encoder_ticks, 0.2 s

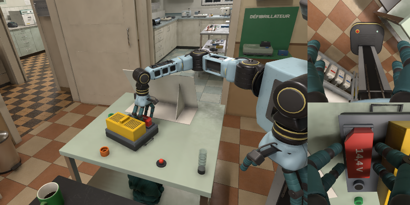R joints 89 89 -95 92 89 -83 -26, 415 -524 92, 2 0 -100, 87 49 1, 48, tips 19 -32 131, 19 32 131, -19 32 131, -19 -32 131. L joints 112 44 -87 126 -66 95 -6, 332 107 248, 0 0 -100, 0 -100 0, 112, tips 19 66 131, 19 -66 131, -19 -66 131, -19 66 131. Torso joints 708. Base. Camera 680 292 632, -32 -82 -47, -92 39 -5
3062,3055,971,3090,3066,1098,1748,48,19,-32,131,19,32,131,-19,32,131,-19,-32,131,3319,2546,1064,3482,1294,3134,1979,112,19,66,131,19,-66,131,-19,-66,131,-19,66,131,708,0,0,2048

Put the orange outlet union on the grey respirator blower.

3072,3058,982,3095,3067,1076,1750,49,19,-33,131,19,33,131,-19,33,131,-19,-33,131,3320,2546,1064,3483,1294,3134,1979,112,19,66,131,19,-66,131,-19,-66,131,-19,66,131,708,0,0,2048
